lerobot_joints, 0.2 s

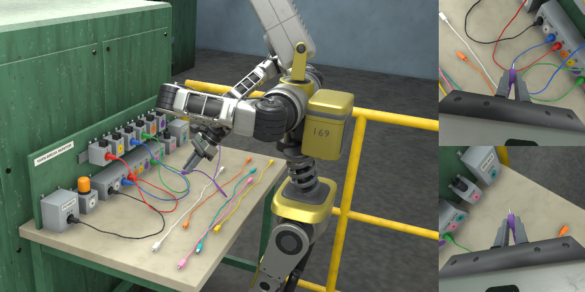R joints 98 57 -125 123 -137 80 -60, 433 -316 134, 43 -40 -81, -67 -74 1, 13. L joints 92 -1 -116 106 -113 96 -24, 376 27 126, 44 39 -81, 70 -72 3, 13. Torso joints 467. Base. Camera -263 1305 809, 35 -85 -38, -91 -40 6
{"right_j1.pos": 97.9, "right_j2.pos": 56.9, "right_j3.pos": -125.1, "right_j4.pos": 122.7, "right_j5.pos": -136.6, "right_j6.pos": 79.8, "right_j7.pos": -59.6, "right_grip.pos": 12, "left_j1.pos": 91.6, "left_j2.pos": -1.3, "left_j3.pos": -116.1, "left_j4.pos": 106.1, "left_j5.pos": -113.3, "left_j6.pos": 96.4, "left_j7.pos": -23.7, "left_grip.pos": 12, "t1.pos": 467.5, "forward.pos": 0.0, "left.pos": 0.0, "turn_left.pos": 0.0}

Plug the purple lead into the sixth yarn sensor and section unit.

{"right_j1.pos": 102.6, "right_j2.pos": 58.0, "right_j3.pos": -125.4, "right_j4.pos": 122.8, "right_j5.pos": -135.2, "right_j6.pos": 73.4, "right_j7.pos": -71.3, "right_grip.pos": 0, "left_j1.pos": 94.7, "left_j2.pos": -1.4, "left_j3.pos": -114.8, "left_j4.pos": 104.4, "left_j5.pos": -120.6, "left_j6.pos": 87.6, "left_j7.pos": -38.2, "left_grip.pos": 0, "t1.pos": 466.3, "forward.pos": -0.1, "left.pos": 0.0, "turn_left.pos": 0.0}
